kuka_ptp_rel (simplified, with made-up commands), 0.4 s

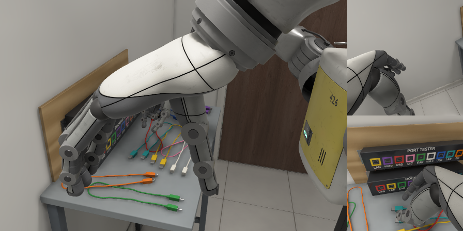R joints 108 69 -114 134 -143 61 -23, 554 -188 116, 34 46 -82, 81 -59 0, 13, tips 15 30 134, 17 71 136, 7 47 80, -11 44 71. L joints 100 109 -66 109 -77 82 -154, 463 403 396, 0 0 -100, -100 0 0, 104, tips 9 10 133, 25 -112 135, 6 -113 135, -11 -113 131. Torso joints 675. Base. Camera 423 642 585, 6 -89 -46, -100 -9 4

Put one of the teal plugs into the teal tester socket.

R: PTP_REL {A1 -4.80, A2 3.55, A3 -3.13, A4 -6.36, A5 -9.26, A6 -18.83, A7 -10.16}
